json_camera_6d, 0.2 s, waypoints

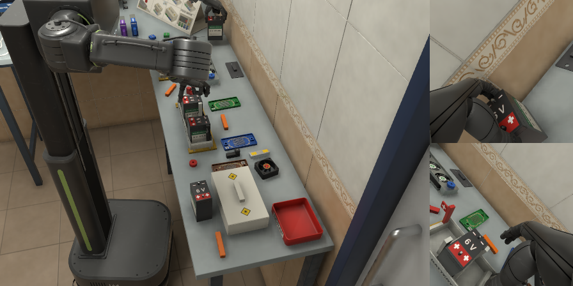R -75 -159 1368, -1 72 69, 91 -28 30, 80, tips 13 -7 104, 20 87 105, 6 86 106, -8 34 52, -18 33 47. L 0 -559 1827, -1 72 69, -100 2 -4, 63, tips 13 -3 105, 19 -79 105, 5 -78 105, -8 -34 51, -18 -34 46. Base. Camera 1886, 1 -72 -69
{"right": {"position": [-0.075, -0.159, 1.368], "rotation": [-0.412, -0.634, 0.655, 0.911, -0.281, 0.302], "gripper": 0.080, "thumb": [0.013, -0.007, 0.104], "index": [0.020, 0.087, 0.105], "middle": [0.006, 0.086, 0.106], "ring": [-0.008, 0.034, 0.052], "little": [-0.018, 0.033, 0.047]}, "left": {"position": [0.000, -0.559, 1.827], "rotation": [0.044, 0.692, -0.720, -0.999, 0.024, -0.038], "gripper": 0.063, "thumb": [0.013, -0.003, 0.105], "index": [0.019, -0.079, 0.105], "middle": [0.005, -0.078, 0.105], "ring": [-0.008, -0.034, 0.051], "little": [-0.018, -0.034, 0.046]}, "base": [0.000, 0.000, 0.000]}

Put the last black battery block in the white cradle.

{"right": {"position": [-0.075, -0.103, 1.311], "rotation": [-0.651, -0.530, 0.544, 0.759, -0.446, 0.474], "gripper": 0.080, "thumb": [0.012, -0.007, 0.104], "index": [0.019, 0.087, 0.105], "middle": [0.006, 0.086, 0.106], "ring": [-0.008, 0.034, 0.055], "little": [-0.018, 0.033, 0.049]}, "left": {"position": [-0.009, -0.574, 1.756], "rotation": [-0.148, 0.684, -0.715, -0.989, -0.109, 0.100], "gripper": 0.049, "thumb": [0.016, -0.048, 0.094], "index": [0.018, -0.052, 0.103], "middle": [0.004, -0.053, 0.100], "ring": [-0.008, -0.034, 0.050], "little": [-0.017, -0.034, 0.045]}, "base": [0.000, 0.000, 0.000]}
